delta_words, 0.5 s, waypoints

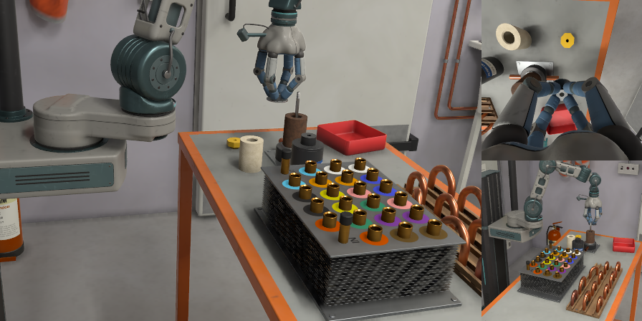R 111 386 1398, 0 100 0, 46 0 89, 15, tips 0 -16 157, 17 0 157, 0 18 157, -18 0 157. Base. Camera 531, 2 38 93, 100 -6 0

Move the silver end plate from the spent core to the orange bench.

R left 20 down 100 away 35 ccw 11 close 14t500510495i482501491m499482491r517501491 B500500500
